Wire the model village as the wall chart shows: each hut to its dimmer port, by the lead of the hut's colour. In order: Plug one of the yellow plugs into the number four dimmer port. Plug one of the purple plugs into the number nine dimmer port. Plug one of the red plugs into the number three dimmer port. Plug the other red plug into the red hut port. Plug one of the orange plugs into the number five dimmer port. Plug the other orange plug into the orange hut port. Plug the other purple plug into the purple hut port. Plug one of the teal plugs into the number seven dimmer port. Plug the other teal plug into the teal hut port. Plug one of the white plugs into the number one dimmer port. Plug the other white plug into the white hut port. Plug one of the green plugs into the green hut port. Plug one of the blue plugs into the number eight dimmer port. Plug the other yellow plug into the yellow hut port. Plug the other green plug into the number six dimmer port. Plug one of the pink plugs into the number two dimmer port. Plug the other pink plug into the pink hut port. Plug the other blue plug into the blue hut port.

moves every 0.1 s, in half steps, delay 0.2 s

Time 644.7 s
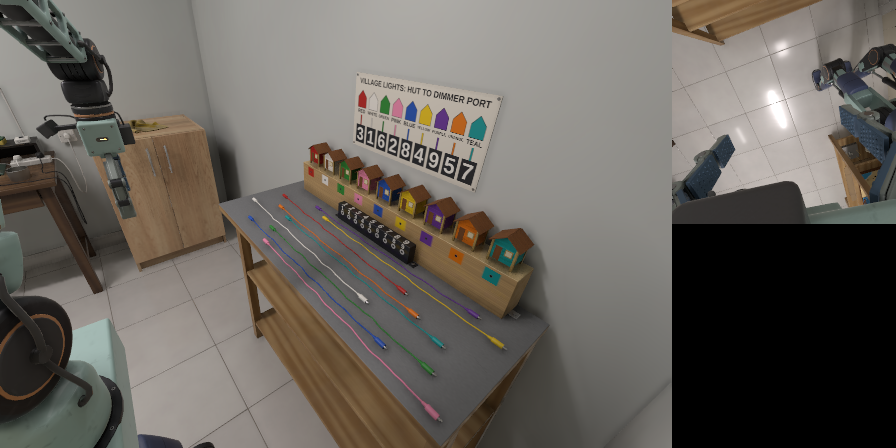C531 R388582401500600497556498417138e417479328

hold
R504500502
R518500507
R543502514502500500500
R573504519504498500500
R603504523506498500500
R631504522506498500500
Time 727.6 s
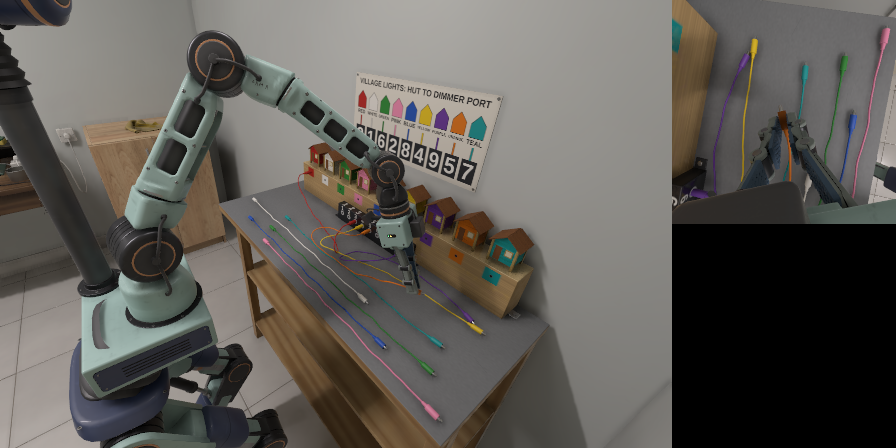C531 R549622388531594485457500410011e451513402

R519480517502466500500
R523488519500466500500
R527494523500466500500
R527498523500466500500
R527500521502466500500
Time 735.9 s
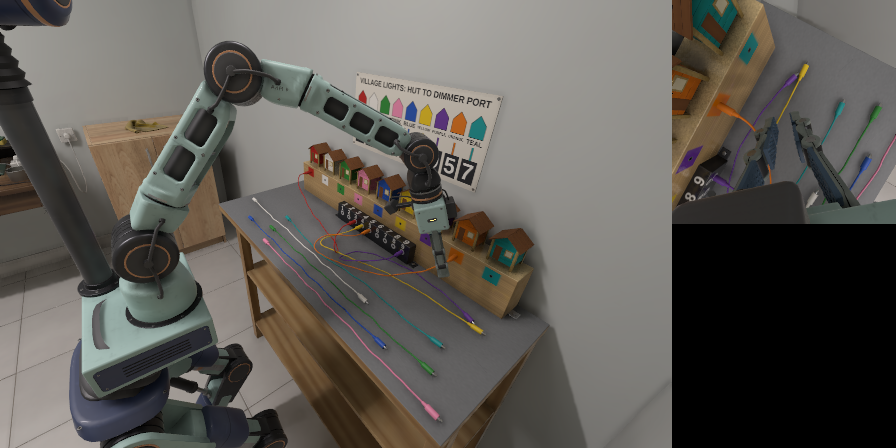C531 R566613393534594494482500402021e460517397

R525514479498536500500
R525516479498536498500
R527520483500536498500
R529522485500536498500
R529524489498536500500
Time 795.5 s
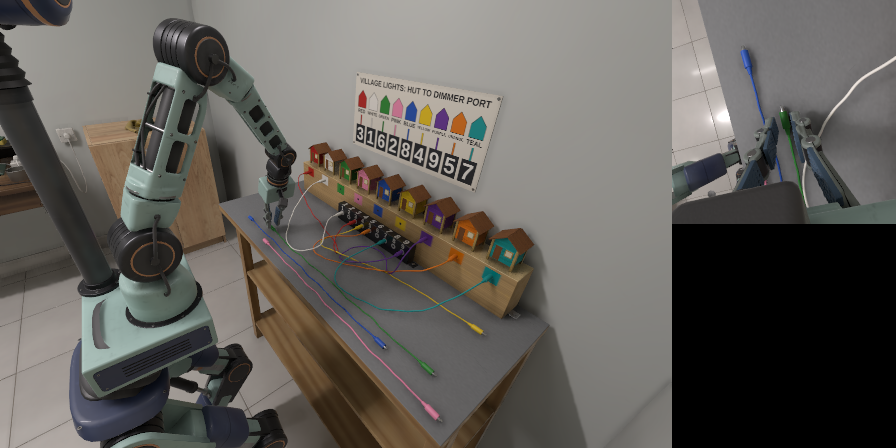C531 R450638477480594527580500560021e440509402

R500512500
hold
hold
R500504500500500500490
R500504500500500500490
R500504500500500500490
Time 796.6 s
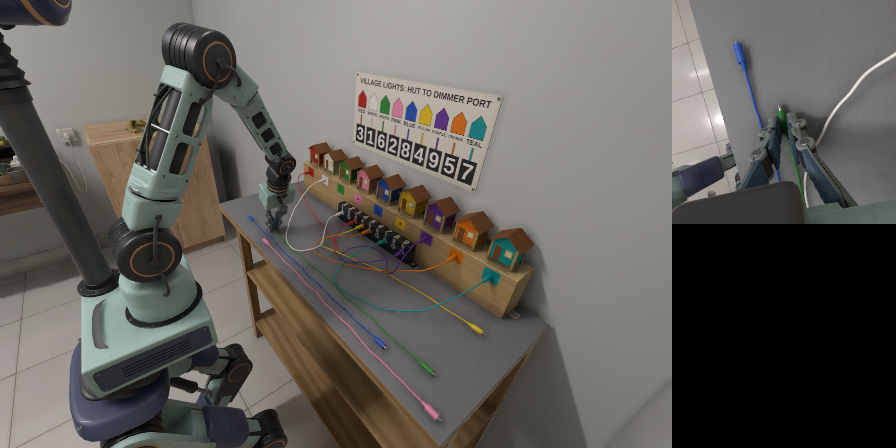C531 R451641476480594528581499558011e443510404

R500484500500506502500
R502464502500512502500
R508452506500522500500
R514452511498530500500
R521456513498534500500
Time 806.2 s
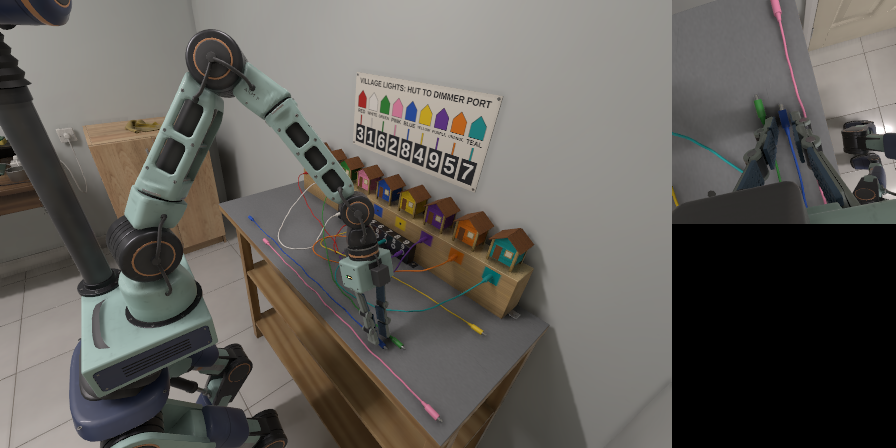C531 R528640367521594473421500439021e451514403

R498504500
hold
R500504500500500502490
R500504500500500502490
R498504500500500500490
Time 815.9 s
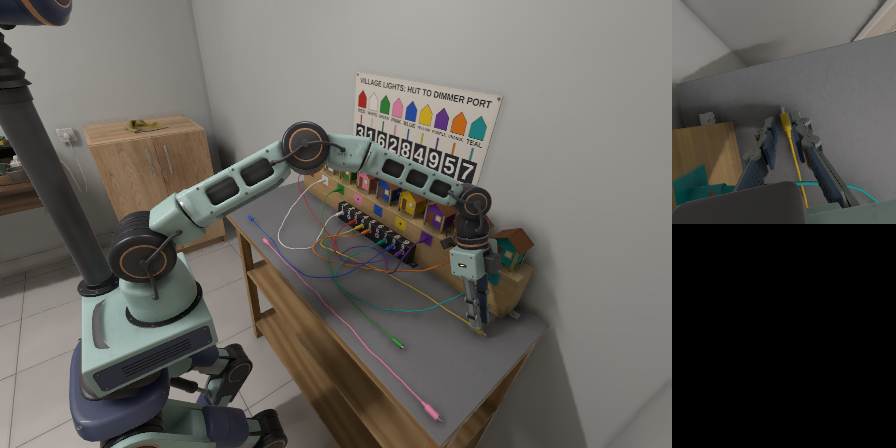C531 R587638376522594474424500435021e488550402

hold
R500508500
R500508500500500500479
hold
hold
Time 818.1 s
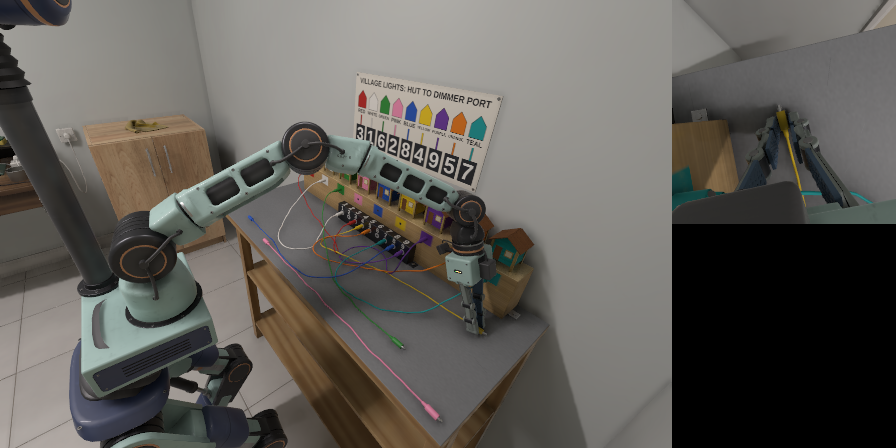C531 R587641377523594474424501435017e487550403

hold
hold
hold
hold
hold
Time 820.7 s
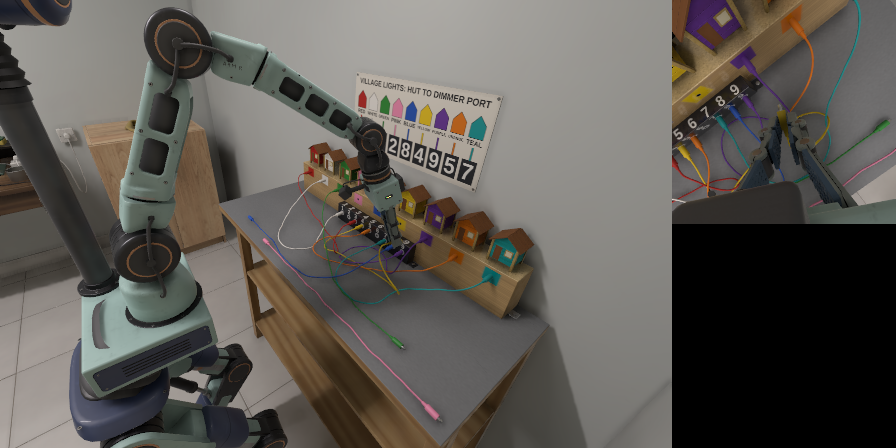C531 R538611421532594511533499405011e442506391

R490522584500466500500
R515522571500470500500
R536518552502476500500
R542514536502484500500
R535510528502492500500
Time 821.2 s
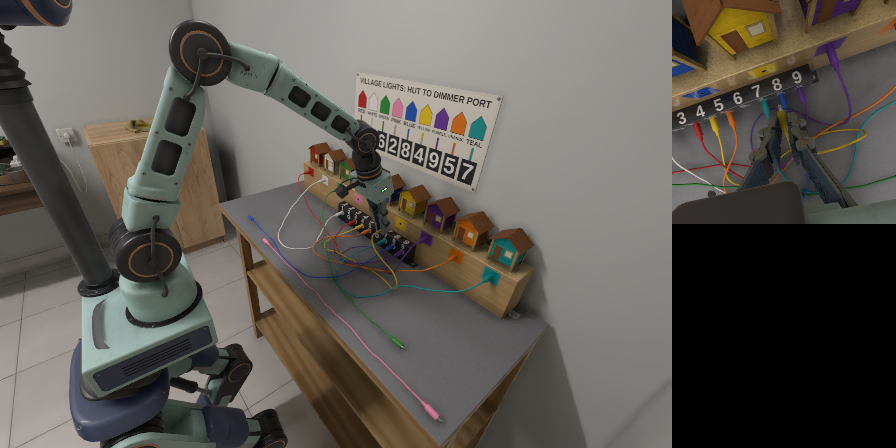C531 R539616442528594520559500419011e448511398

R519506517
hold
hold
hold
R504498504
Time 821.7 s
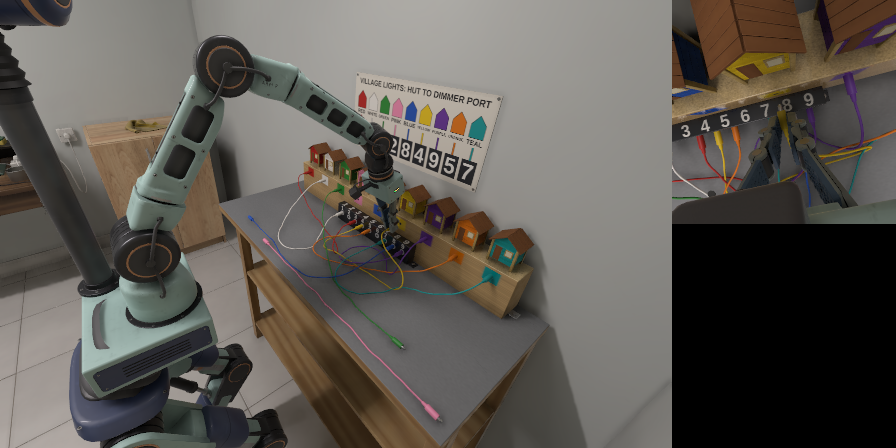C531 R543618446527594521562500421011e453514400

R508496508500502500500
R512498509
R512500509
R516500511500500498500
R517500515
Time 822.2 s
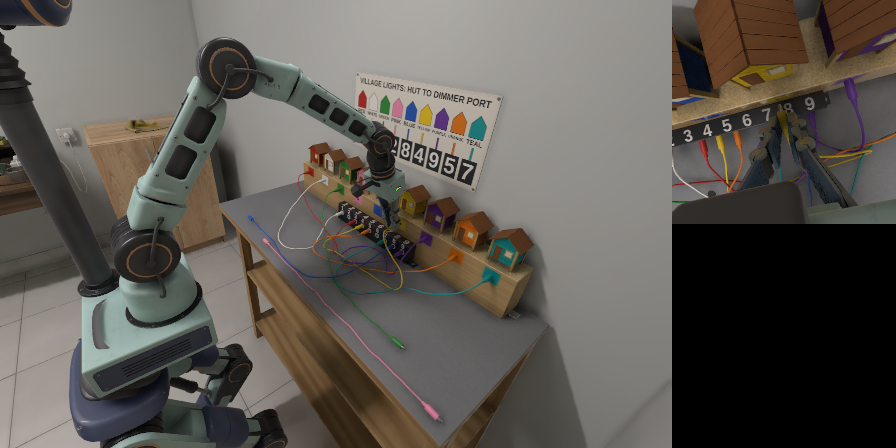C531 R545617447527594521561500421011e454515401

R517498515
R521494515
R521494515
hold
R506498502
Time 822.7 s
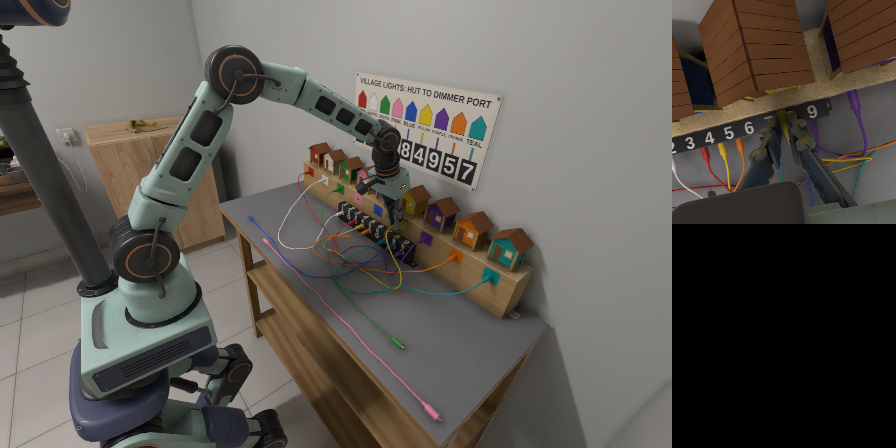C531 R548617450526594520561500421011e457517403

R498500496
R496500496
hold
hold
R498500496500500502510
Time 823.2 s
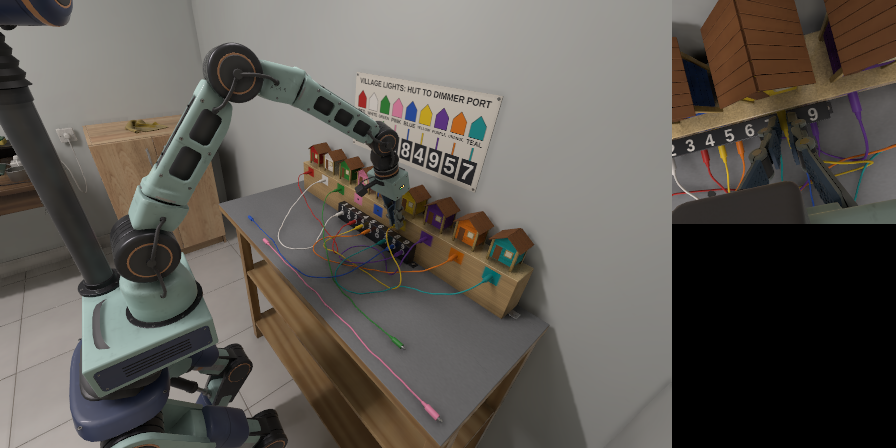C531 R548618450528594521561500421011e456516402

hold
hold
hold
R494490496500502500500
R484472489500504500500
R469466477500512500500
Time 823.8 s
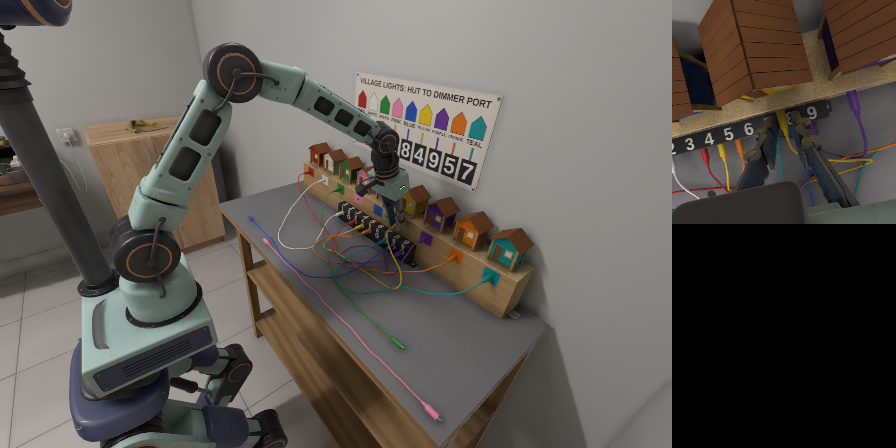C531 R548618449527594521561500421021e456516402

R452476466500524500500
R444488455498532500500
R446494447498534500500
R457500440500536500500
R471502435500536500500
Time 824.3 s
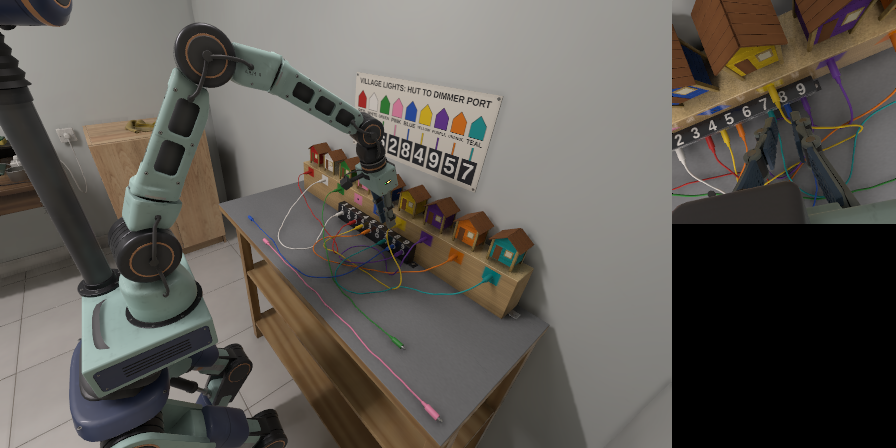C531 R537612440531594516544500410021e441508397

R485504429498534500500
R495506426498534502500
R503506426500536502500
R505506426500536500500
R505506426498534500500
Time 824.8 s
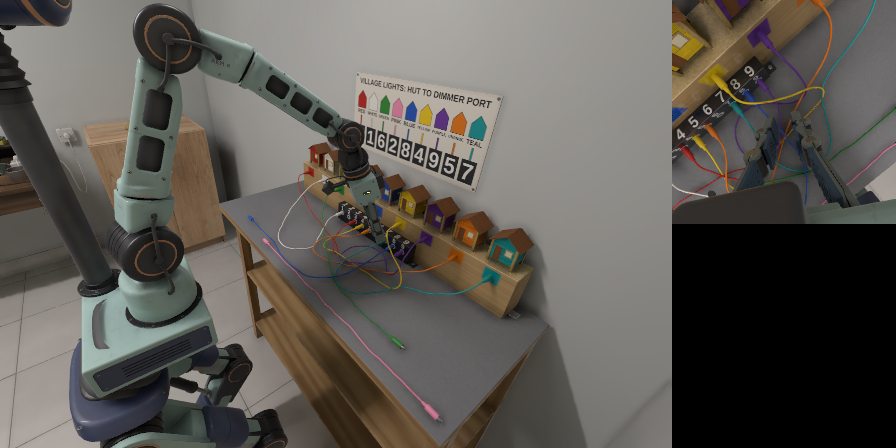C531 R531613421534594505512501401021e435504393

R505506426498534500500
R505506426498534500500
R505506426498534500500
R507506426500536500500
R507508424500536500500
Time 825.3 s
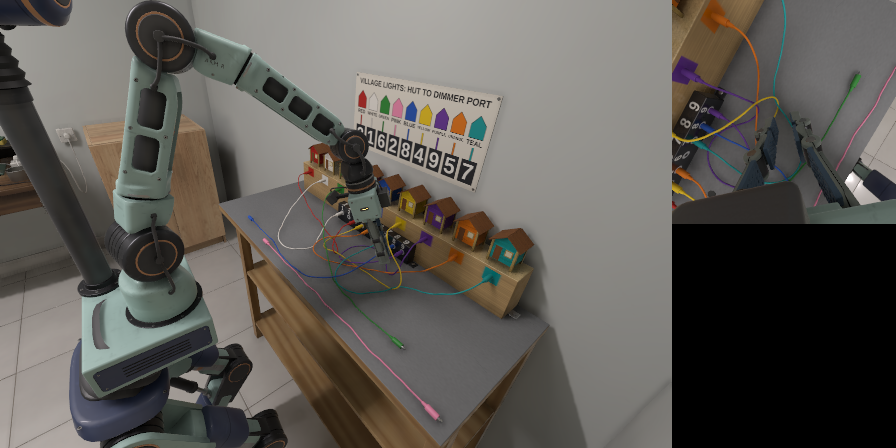C531 R532614403534594494483500402021e435504392

R507510424498534500500
R507512426498534500500
R511520430500536500500
R513530433500536500500
R515540437498534500500
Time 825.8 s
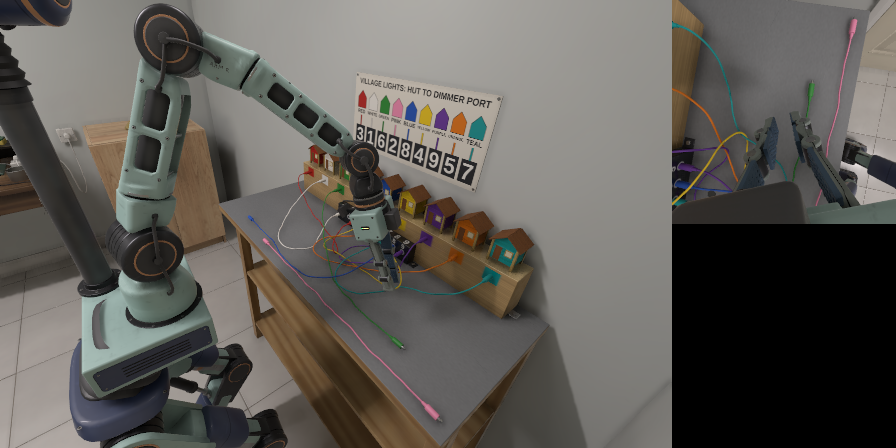C531 R534617383530594483452500413021e439506393

R517546445498534498500
R516546457500530498500
R514542467500520500500
R511528478500512500500
R504512492
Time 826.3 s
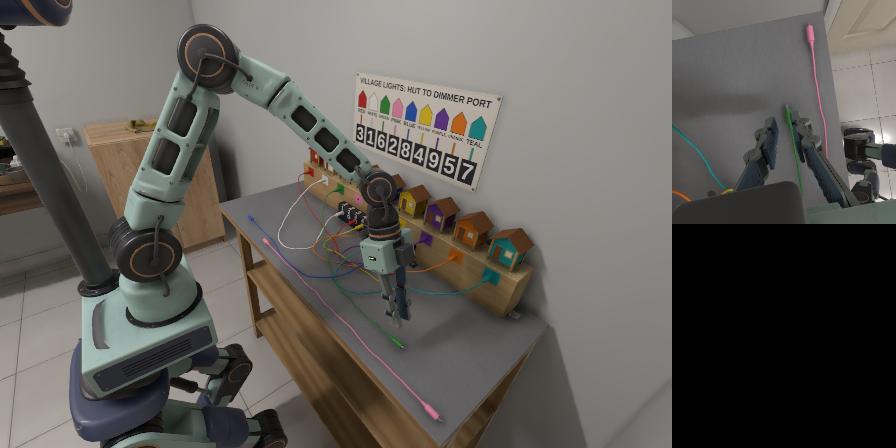C531 R539629366522594475425500434021e454514399

hold
hold
R500500500
R498502500
R494516508500496500500
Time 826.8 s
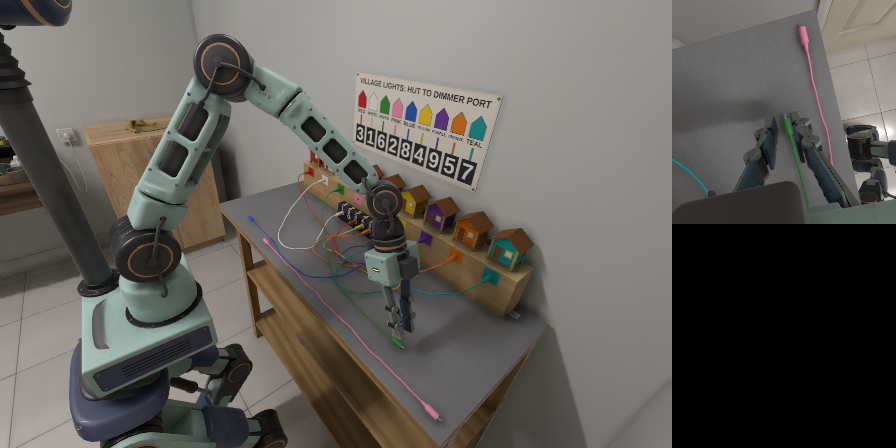C531 R540632364521594474422500437021e456515400

R489532514500494500500
R489540514500494500500
R492538510500496500500
R496532504500498500500
R500522502
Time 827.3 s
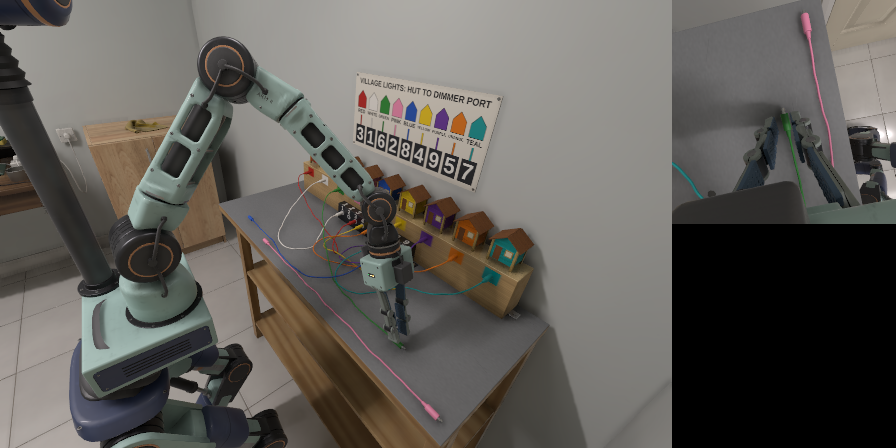C531 R538638366522594474425500434021e458517401

R500512500
hold
hold
R498504498500500500479
hold
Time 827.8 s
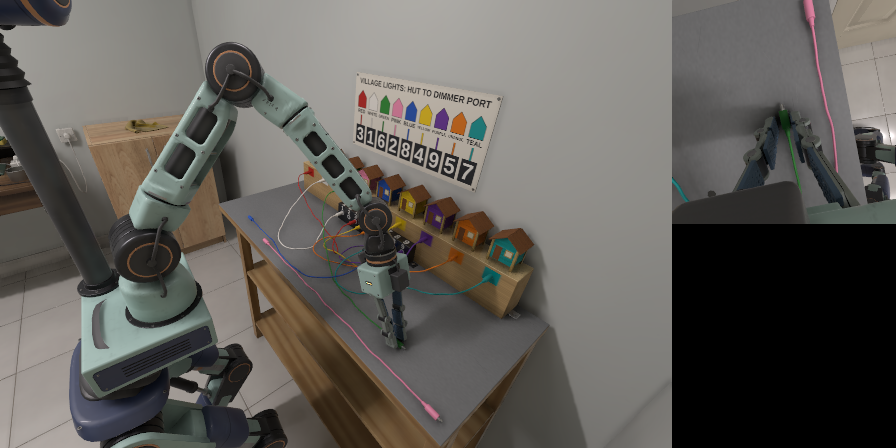C531 R538642367523594475425500433021e459518402

hold
R498504498
hold
hold
hold
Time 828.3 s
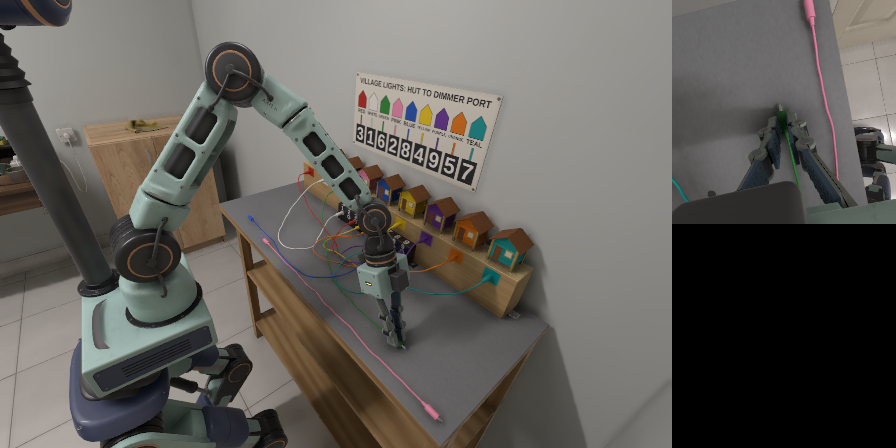C531 R538642367523594475425501433011e459518402

hold
R498480502500494502500
R494458510500488502500
R487446531500480500500
R479448555498470500500
R475450565498466500500
R475452565500466502500
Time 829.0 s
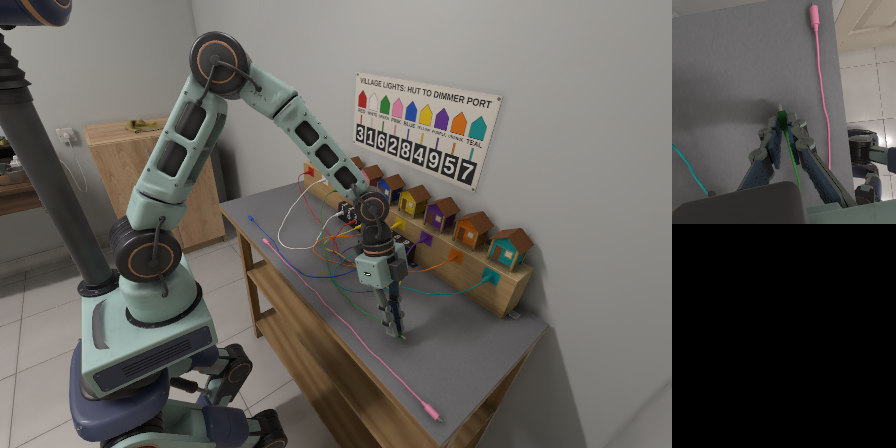C531 R536635370525594477432501427011e452513399

R475452565502466502500
R475454567500466502500
R477460571500466502500
R480468577500466502500
R484480579500466500500
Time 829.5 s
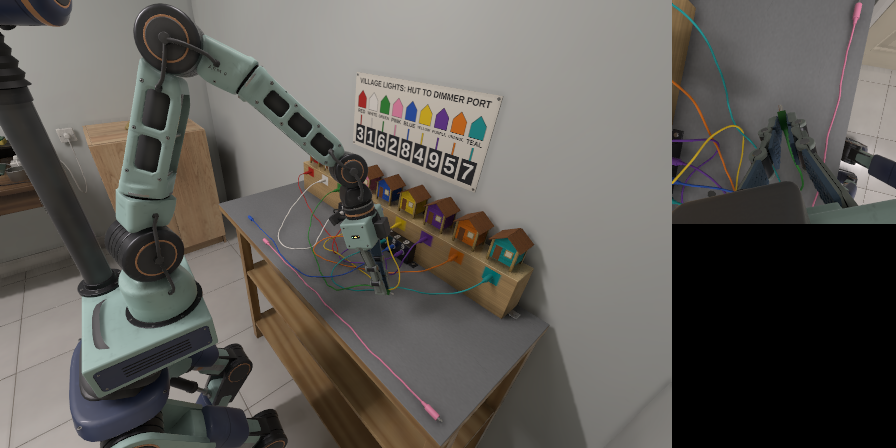C531 R529621388531594486459500409011e436505393

R486490581502466500500
R490496582502464500500
R492500584502464502500
R492502584500466502500
R494502582500466500500
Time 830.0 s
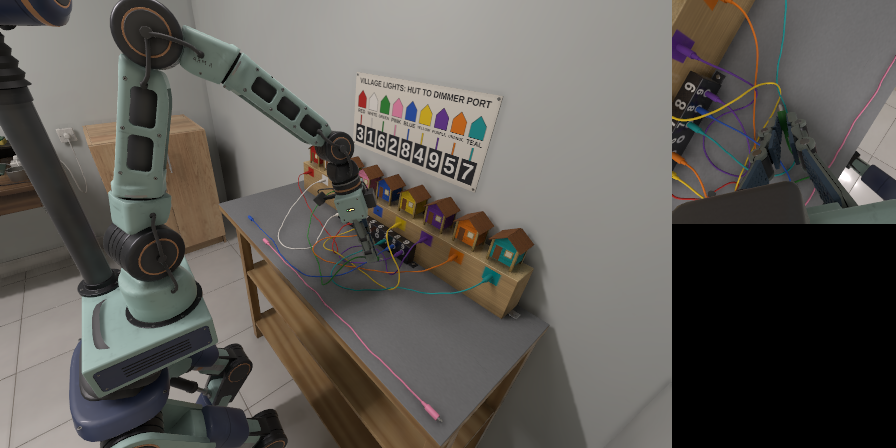C531 R525616410534594497491500400011e431503390

R494502584502466500500
R494502584502466500500
R494504584502464500500
R496510582502464500500
R503526572500466500500
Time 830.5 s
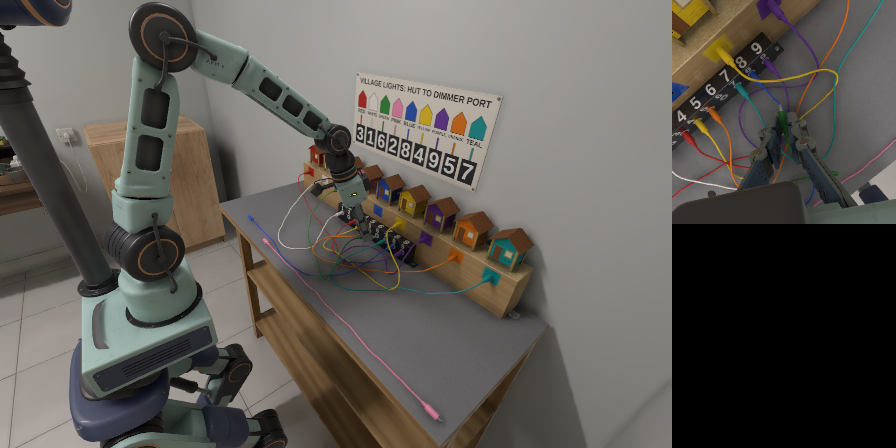C531 R523616433533594508524499403011e433505395

R511544563500466500500
R518558545502468500500
R523562527502470500500
R521556515502480500500
R516542511502490500500
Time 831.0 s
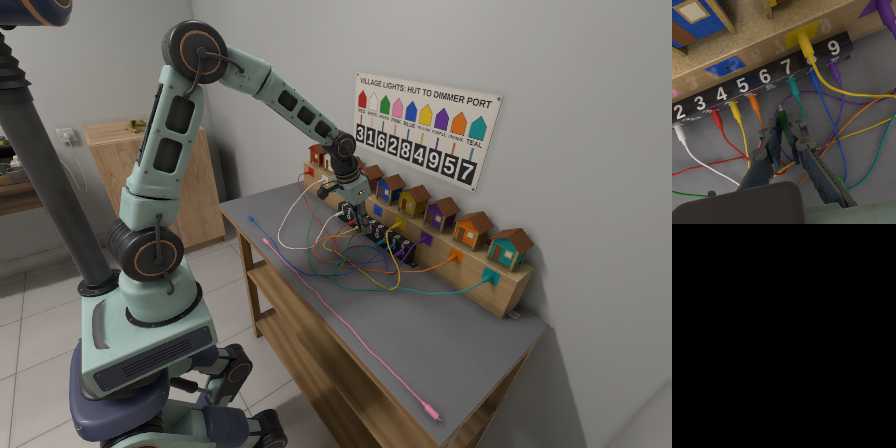C531 R525625451529594517554499416011e443510402

R508522506
R502508500
hold
hold
R502498502500502500500
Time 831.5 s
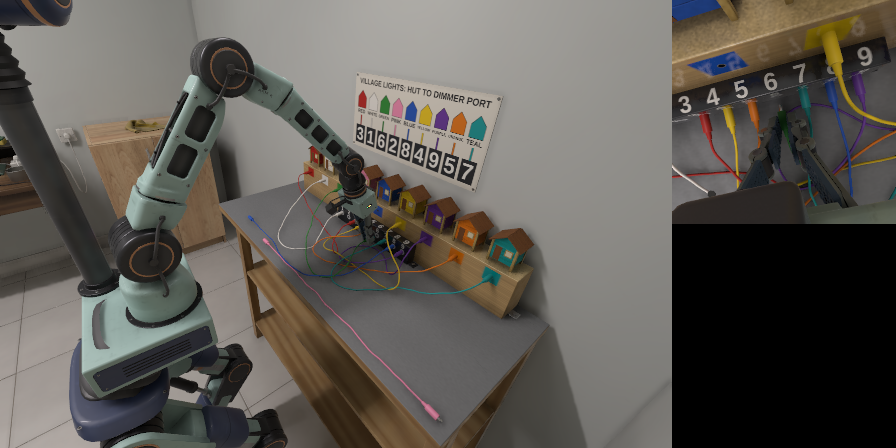C531 R528634454527594521562500421011e451514404

R506498506
R510498508500502500500
R512500509
R514500511
R517500513
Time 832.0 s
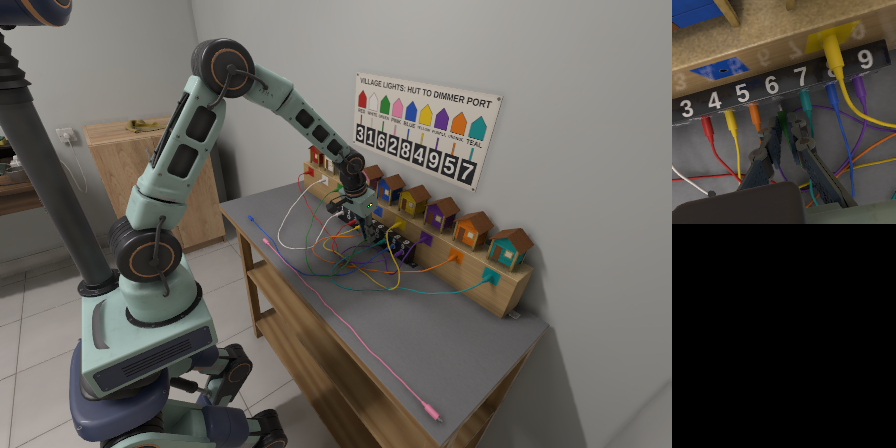C531 R530634455527594521561500421011e452515405

R519498513
R521496515e505510514
R521496515
hold
R506498502
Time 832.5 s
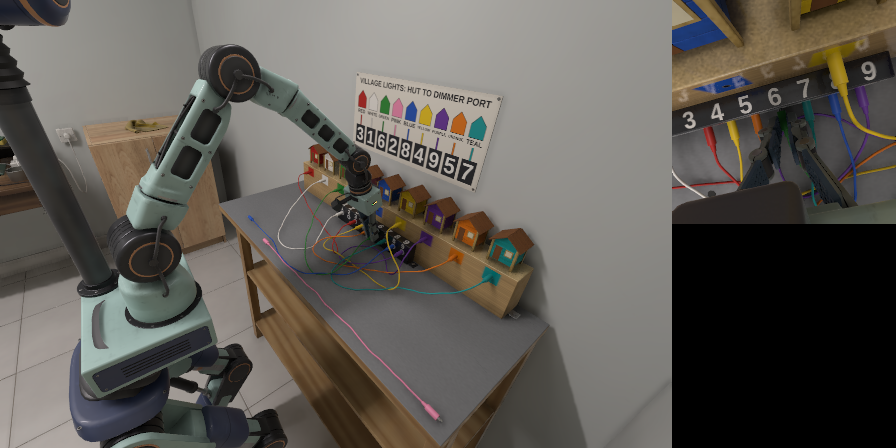C531 R532634457525595520561501421011e454517408

R498500498
hold
R498498498
hold
hold
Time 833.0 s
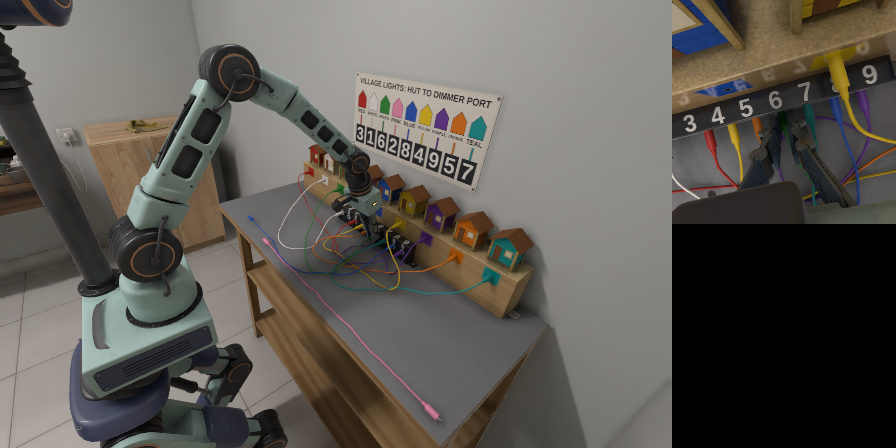C531 R533634457527594521561500421011e453517407

R498498498500500500510
hold
hold
hold
R496490496
R486472489500502500500
